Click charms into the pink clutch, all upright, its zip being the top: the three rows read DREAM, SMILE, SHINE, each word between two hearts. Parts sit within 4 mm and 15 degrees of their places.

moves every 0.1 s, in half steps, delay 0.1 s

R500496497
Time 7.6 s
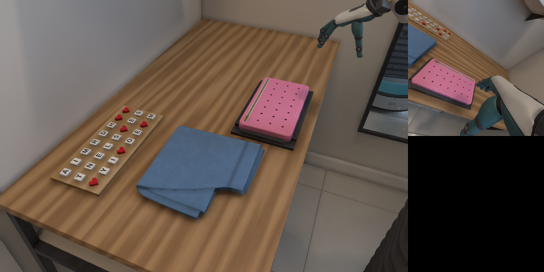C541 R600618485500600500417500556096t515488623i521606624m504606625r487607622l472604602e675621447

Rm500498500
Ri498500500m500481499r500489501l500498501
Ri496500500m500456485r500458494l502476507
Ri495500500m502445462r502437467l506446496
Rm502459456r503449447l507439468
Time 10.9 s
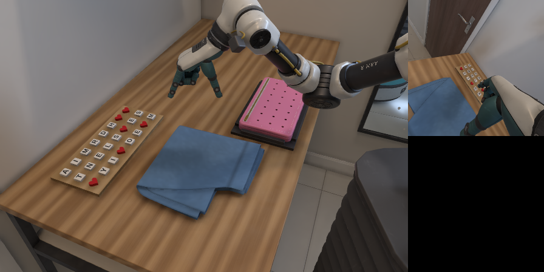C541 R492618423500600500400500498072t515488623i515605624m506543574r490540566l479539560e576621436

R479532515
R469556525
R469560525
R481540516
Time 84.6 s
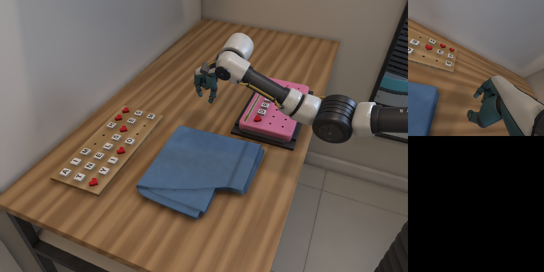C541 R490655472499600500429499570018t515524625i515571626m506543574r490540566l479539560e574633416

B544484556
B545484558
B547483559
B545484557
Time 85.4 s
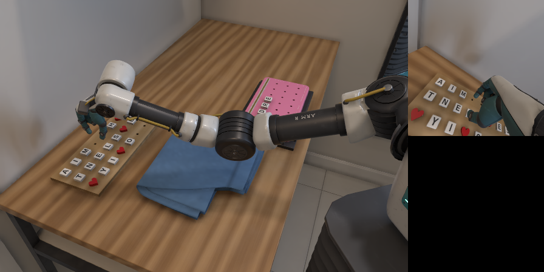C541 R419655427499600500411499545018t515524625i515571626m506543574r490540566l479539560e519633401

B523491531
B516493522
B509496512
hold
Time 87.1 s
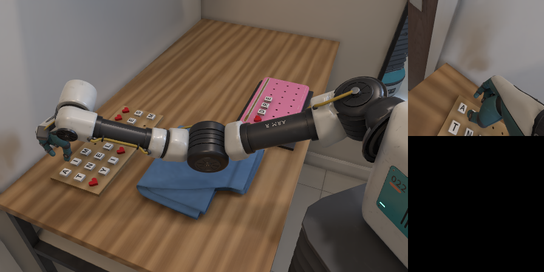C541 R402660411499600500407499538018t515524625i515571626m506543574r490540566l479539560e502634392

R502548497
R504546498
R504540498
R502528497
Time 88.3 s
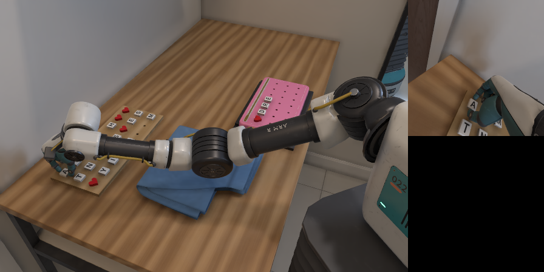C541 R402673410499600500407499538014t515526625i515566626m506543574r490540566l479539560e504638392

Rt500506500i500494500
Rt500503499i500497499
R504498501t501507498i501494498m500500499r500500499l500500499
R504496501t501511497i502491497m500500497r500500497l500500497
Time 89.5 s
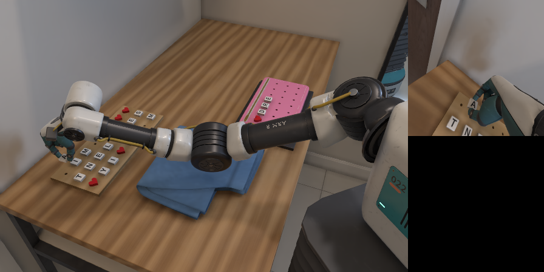C541 R405659414498600500405498532010t515528624i515562625m506544567r491540559l479540553e504637396

R562474568500464500500m500500497r499501498l500501498
R566488573500460500500
R565496570500460500500
R560496564498464499500m500501498r500502499l500501499
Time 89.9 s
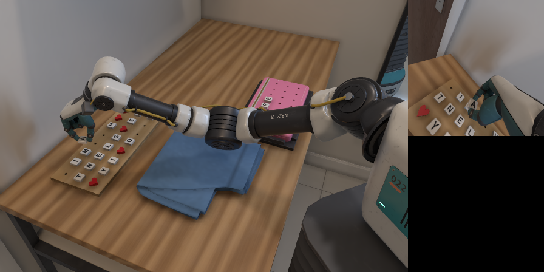C541 R416655427498600501400498508010t515528625i515562625m506544564r490540557l479541551e513639416

R549496548498472499500
R536494536498480499500
R520496517
R510496507500496500500
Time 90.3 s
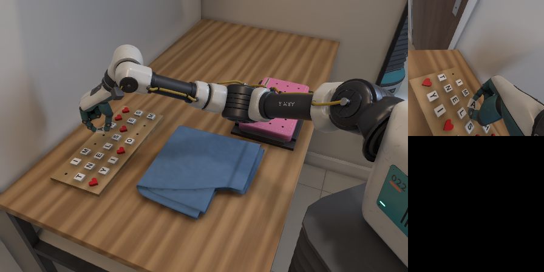C541 R424655436499600500400499491010t515528625i515562625m506545563r490542556l478542551e524634435

hold
hold
hold
B497501497
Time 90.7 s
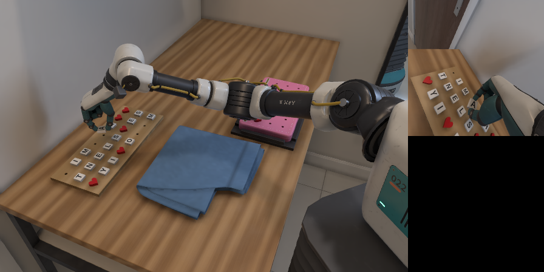C541 R425655436499600500401499490010t515528625i515562625m506545563r490542556l478542551e525633437

B489503487
B477507472
B465512458
B454516447
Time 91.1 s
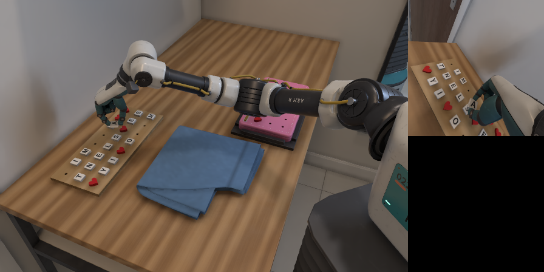C541 R436656446500600500400500495010t515528625i515562625m506545563r490542556l478542551e535632441

B446519437
B441521431
B440522428
B440522428
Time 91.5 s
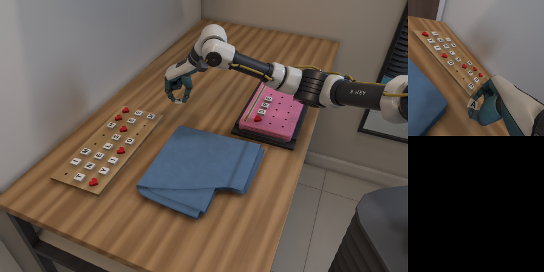C541 R485655476499600500401499514010t515528625i515562625m506545563r490542556l478542551e577632451

B443521432
B448518438
R500496497 B456515447
B466512458
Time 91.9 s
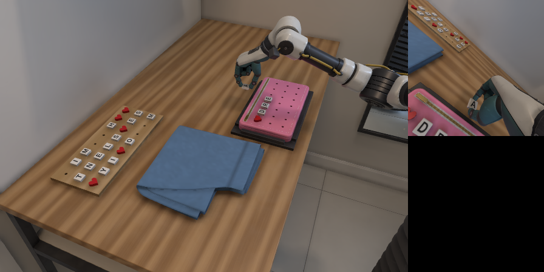C541 R544654496499600500406498535010t515528625i515562625m506545563r490542556l478542551e633633452

B478508473
B489503487
hold
hold
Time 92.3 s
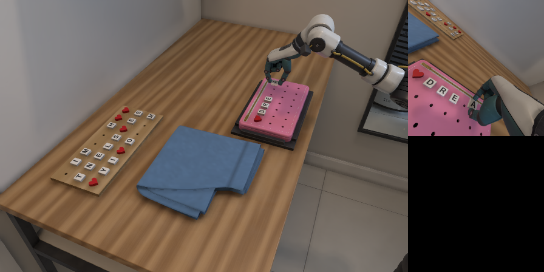C541 R558655499499600501408498540010t515528625i515562625m506545563r490542556l478542551e645633450

hold
hold
hold
hold
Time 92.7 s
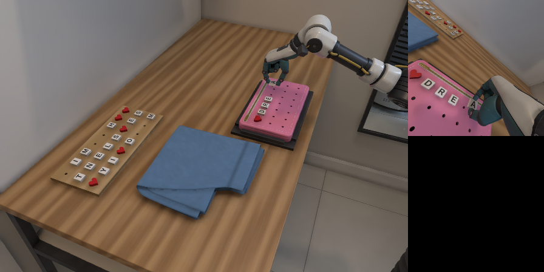C541 R557655500499600500408499540010t515528625i515562625m506545563r490542556l478542551e645633451

hold
hold
R498520496498502499500
R498542493498504496500
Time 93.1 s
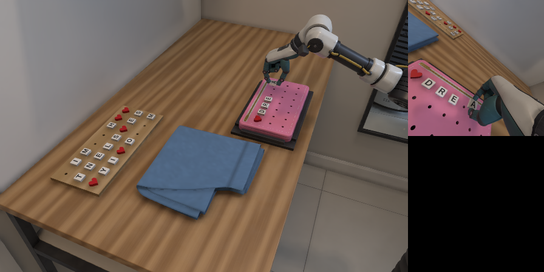C541 R557655500499600501408499540010t515528625i515562625m506545563r490542556l478542551e645633451

R498542493
R499522494
R502506497502502501500
hold
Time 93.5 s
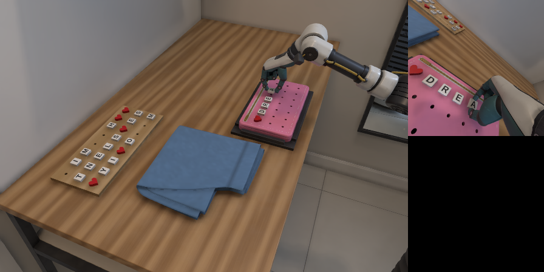C541 R557663499501600499409501542010t515528625i515562625m506545563r490542556l478542551e644636449

hold
R501496498
hold
hold
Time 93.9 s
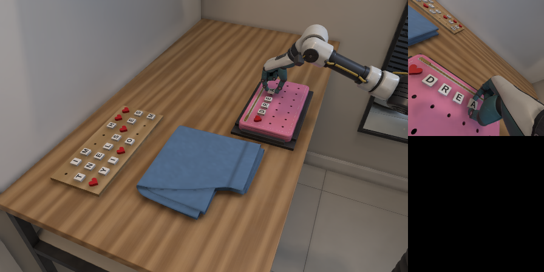C541 R557663499501600500409501542010t515528625i515562625m506545563r490542556l478542551e644636449

Rt502510497i501491498r500501499
R502496497
R502498497
R501502498
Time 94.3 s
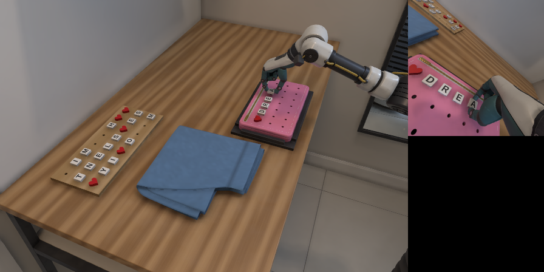C541 R557663499500600500409501542010t516529624i515563626m506545562r490543556l478542551e645636449

R501504498
R501506498
R502506497
hold
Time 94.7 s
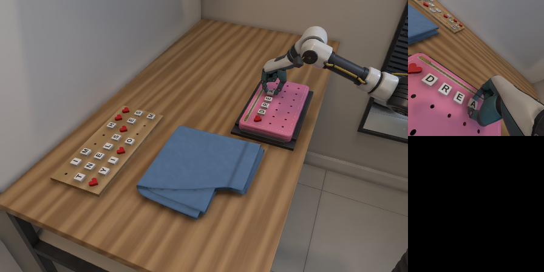C541 R557665499501600500409501542010t516529624i515563626m506545562r490543556l478542551e644637448

hold
hold
Rt500505499i501495499
Rt500501500i500499500
Rt500498500i500502500
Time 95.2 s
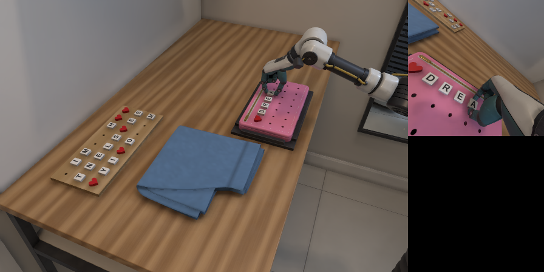C541 R557665499501600500409501542010t516528624i515563626m506545562r490543556l478542551e645637448

Rt500496500i499504500
Rt500494500i500508500m500500502r500499502l500499501
Ri500506500m500499507r500497503l500498505
Rt500499500m500499505r500498506l500499504
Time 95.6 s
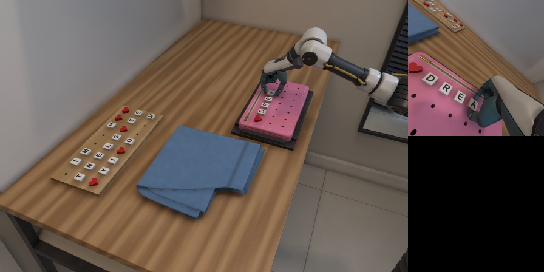C541 R557665499500600500409501542018t515523624i515569626m506544564r490542557l478541551e644637448

Ri500500499m500500506r500499504l501498504
R504490498m500500502l501499504
R504478498m500500502r500500502l501499504
R511470495m500500502r500500502
